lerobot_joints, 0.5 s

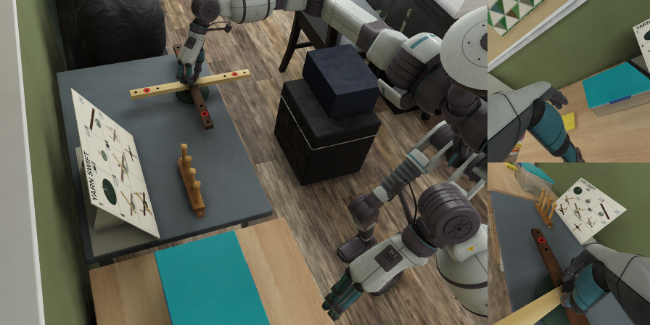R joints 147 99 -110 88 107 -63 -36, 572 -743 79, -3 1 -100, 93 37 -2, 21, tips 22 36 153, 34 76 154, 9 79 154. L joints 110 41 -37 105 57 -111 41, 764 235 345, 0 0 -100, -100 0 0, 119, tips 22 14 152, 30 -130 154, 6 -130 154. Torso joints 331. Base. Camera 1218 364 1210, -40 -47 -78, -82 57 8
{"right_j1.pos": 146.9, "right_j2.pos": 99.5, "right_j3.pos": -110.2, "right_j4.pos": 88.2, "right_j5.pos": 107.2, "right_j6.pos": -63.3, "right_j7.pos": -36.5, "right_grip.pos": 18, "right_thumb_x.pos": 22.2, "right_thumb_y.pos": 35.6, "right_thumb_z.pos": 153.1, "right_index_x.pos": 34.1, "right_index_y.pos": 75.6, "right_index_z.pos": 153.8, "right_middle_x.pos": 8.7, "right_middle_y.pos": 78.6, "right_middle_z.pos": 153.9, "left_j1.pos": 110.3, "left_j2.pos": 40.9, "left_j3.pos": -37.2, "left_j4.pos": 105.3, "left_j5.pos": 57.4, "left_j6.pos": -110.5, "left_j7.pos": 41.0, "left_grip.pos": 100, "left_thumb_x.pos": 21.5, "left_thumb_y.pos": 13.6, "left_thumb_z.pos": 151.9, "left_index_x.pos": 29.9, "left_index_y.pos": -129.6, "left_index_z.pos": 153.6, "left_middle_x.pos": 5.8, "left_middle_y.pos": -130.1, "left_middle_z.pos": 154.5, "t1.pos": 330.6, "forward.pos": 0.0, "left.pos": 0.0, "turn_left.pos": 0.0}

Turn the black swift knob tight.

{"right_j1.pos": 142.8, "right_j2.pos": 103.0, "right_j3.pos": -106.6, "right_j4.pos": 102.7, "right_j5.pos": 71.6, "right_j6.pos": -59.3, "right_j7.pos": 25.4, "right_grip.pos": 5, "right_thumb_x.pos": 23.8, "right_thumb_y.pos": 62.9, "right_thumb_z.pos": 143.9, "right_index_x.pos": 31.9, "right_index_y.pos": 65.2, "right_index_z.pos": 150.3, "right_middle_x.pos": 8.7, "right_middle_y.pos": 68.5, "right_middle_z.pos": 150.2, "left_j1.pos": 110.3, "left_j2.pos": 40.9, "left_j3.pos": -37.3, "left_j4.pos": 105.2, "left_j5.pos": 57.4, "left_j6.pos": -110.4, "left_j7.pos": 40.9, "left_grip.pos": 100, "left_thumb_x.pos": 21.5, "left_thumb_y.pos": 13.6, "left_thumb_z.pos": 151.9, "left_index_x.pos": 29.9, "left_index_y.pos": -129.6, "left_index_z.pos": 153.6, "left_middle_x.pos": 5.8, "left_middle_y.pos": -130.1, "left_middle_z.pos": 154.5, "t1.pos": 331.3, "forward.pos": 0.1, "left.pos": -0.1, "turn_left.pos": 0.0}
